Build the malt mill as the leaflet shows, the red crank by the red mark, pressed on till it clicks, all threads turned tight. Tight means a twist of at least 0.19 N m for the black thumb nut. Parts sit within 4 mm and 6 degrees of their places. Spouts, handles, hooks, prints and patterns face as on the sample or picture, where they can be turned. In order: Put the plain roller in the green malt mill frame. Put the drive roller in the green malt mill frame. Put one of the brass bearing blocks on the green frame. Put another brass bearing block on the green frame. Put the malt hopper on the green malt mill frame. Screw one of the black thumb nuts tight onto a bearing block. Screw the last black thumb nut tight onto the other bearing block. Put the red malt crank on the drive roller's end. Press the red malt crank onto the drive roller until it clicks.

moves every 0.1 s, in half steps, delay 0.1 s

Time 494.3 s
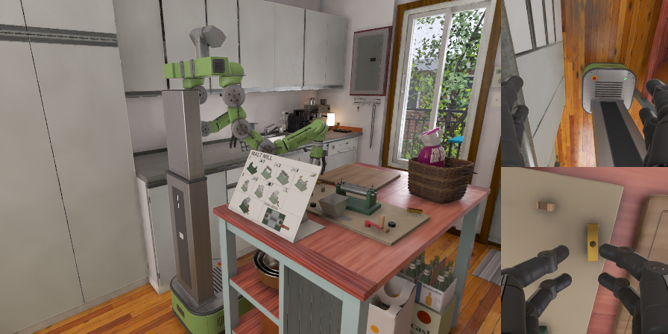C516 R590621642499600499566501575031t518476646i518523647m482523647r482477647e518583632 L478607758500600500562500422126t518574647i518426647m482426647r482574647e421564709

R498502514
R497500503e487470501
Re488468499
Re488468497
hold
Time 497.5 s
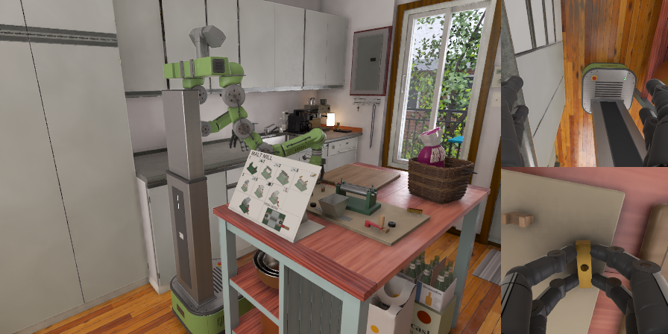C516 R590633644500600500566500575010t518486646i518512646m482514646r482488647e515587632 L478607758500600500562500422126t518574647i518426647m482426647r482574647e421564709

R498484501502500501500r500525487
R498468499t500515493
R499442498500500500500
R497420495500502500500
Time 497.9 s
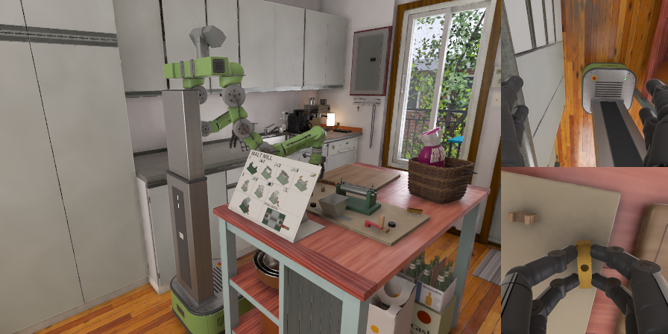C516 R590629644500600501566499575009t518487646i518512646m482513646r482488647e516586632 L478607758500600500562500422126t518574647i518426647m482426647r482574647e421564709

R499412487500508500500
R502418476500516500500
R504428462499526502500
R506440446499534502500
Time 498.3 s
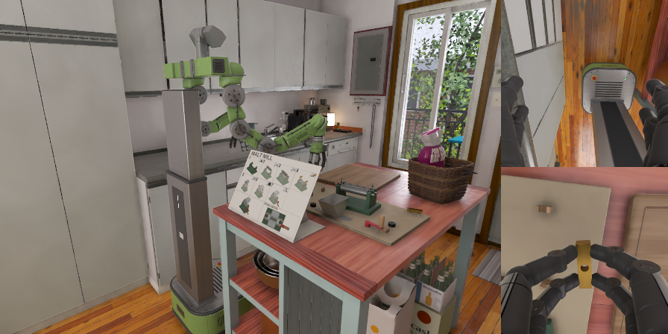C516 R591610639500600501574499568009t518487646i518512646m482513646r482488647e519576631 L478607758500600500562500422126t518574647i518426647m482426647r482574647e421564709

R507456432500544500500
R511466418498554499500
R511478408498560499500
R513482400500564500500
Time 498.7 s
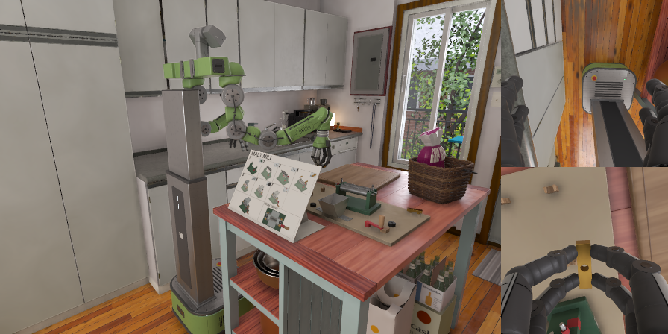C516 R593603622500600500593500536009t518487646i518512646m482513646r482488647e521568625 L477607758500600500562500422126t518574647i518426647m482426647r482574647e422564709

R512486398500566500500
R512486398498566499500
R512486398498566499500
R512486400498566499500
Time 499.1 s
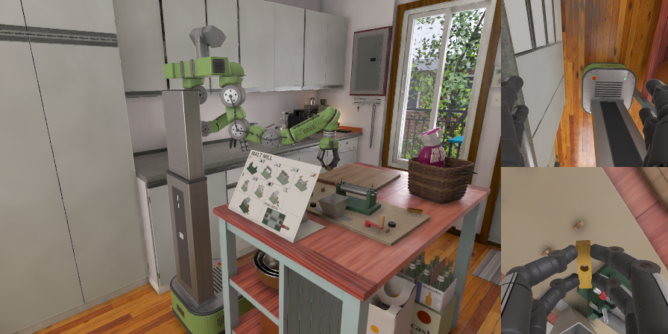C516 R596601603500600500600500495009t518487646i518512646m482513646r482488647e525566618 L478607758500600500562500422126t518574647i518426647m482426647r482574647e422564709

R512486400499566498500
R512484400499566498500
R511486410498560499500
R507488423498550499500
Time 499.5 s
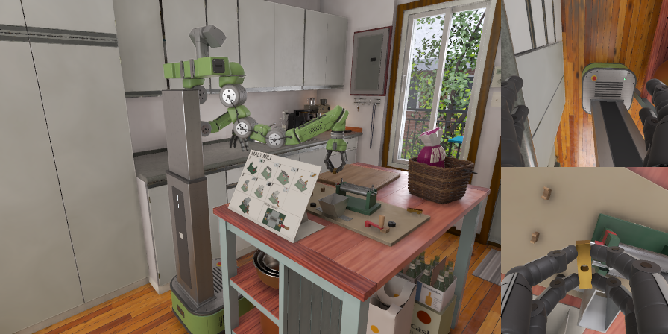C516 R600598580500600500583500445009t518487646i518512646m482513646r482488647e532563605 L478607758500600500562500422126t518574647i518426647m482426647r482574647e421564709

R503490447499536498500
R500492467499522498500
R497494487500510500500
R497496497
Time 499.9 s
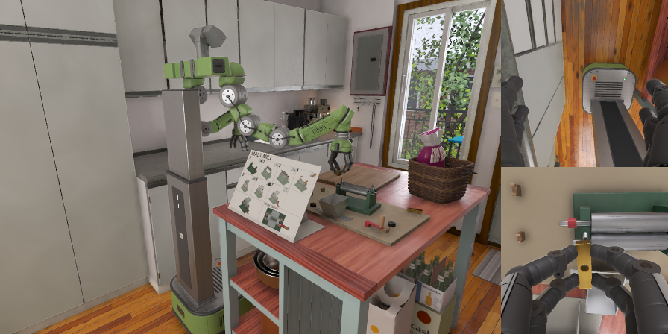C516 R601598571500600500571500430009t518487646i518512646m482513646r482488647e535562601 L478607758500600500562500422126t518574647i518426647m482426647r482574647e422564709

hold
hold
R503500505499500498500
R508504510
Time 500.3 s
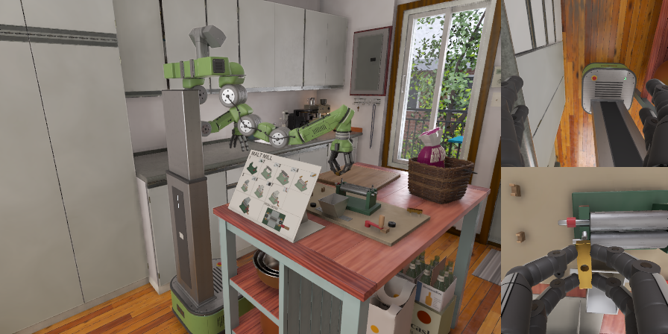C516 R601597572500600500571500430009t518487646i518512646m482513646r482488647e535562601 L478607758500600500562500422126t518574647i518426647m482426647r482574647e422564709

R512508518501502498500
R515512521500504500500
R512514516501504498500
R504516509
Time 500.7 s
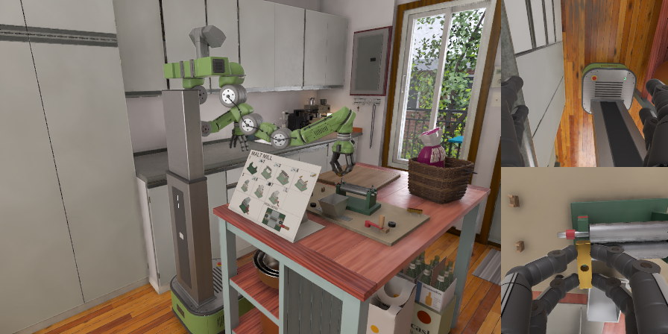C516 R605601575501600500570499428009t518487646i518512646m482513646r482488647e537564603 L478607758500600500562500422126t518574647i518426647m482426647r482574647e422564709

R498516501
R496514499
R496512499
R496510501500500500500
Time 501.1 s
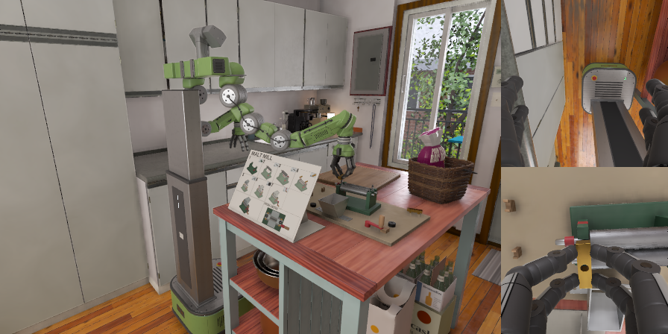C516 R605604575501600500570499428009t518487646i518512646m482513646r482488647e536566603 L478607758500600500562500422126t518574647i518426647m482426647r482574647e421564709

R496508501
hold
hold
hold
hold
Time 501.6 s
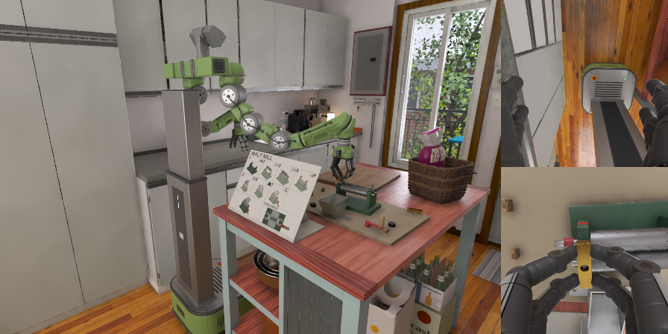C516 R605606575501600500570499428009t518487646i518512646m482513646r482488647e536567603 L478607758500600500562500422126t518574647i518426647m482426647r482574647e422564709

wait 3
R496502501
R496508501
R496516501
R496520499
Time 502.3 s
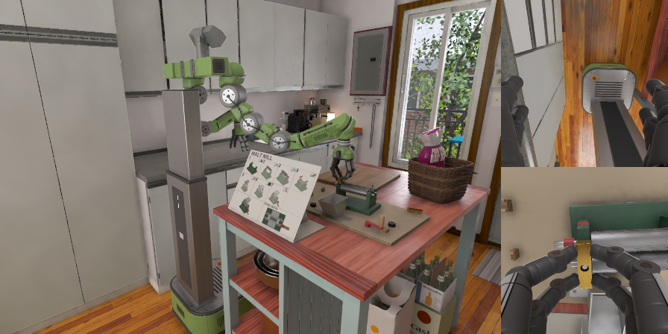C516 R604608575501600500570499428009t518487646i518512646m482513646r482488647e535568603 L478607758500600500562500422126t518574647i518426647m482426647r482574647e422564709

R498518499
R498512499
hold
hold
